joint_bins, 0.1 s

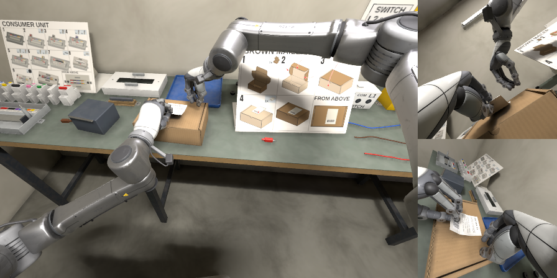R joints 91 47 -82 86 -99 46 -151, 685 -9 123, 5 3 -100, 80 59 6, 12, tips 16 37 134, 24 65 136, 7 65 135, -11 65 131. L joints 27 38 -50 121 -38 -54 77, 636 89 113, 80 -20 -57, -56 13 -82, 0, tips 18 -44 134, 25 -57 135, 6 -58 135, -12 -54 131. Torso joints 648. Base. Camera 136 -7 507, 68 -6 -73, -9 -100 0

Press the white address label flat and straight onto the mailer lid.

129 122 128 123 127 128 129 28 128 128 128 128 128 128 128 128 128 128 128 128 128 128 128 128 128 128 128 0 128 128 128 128 128 128 128 128 128 128 128 128 128 128 128 128
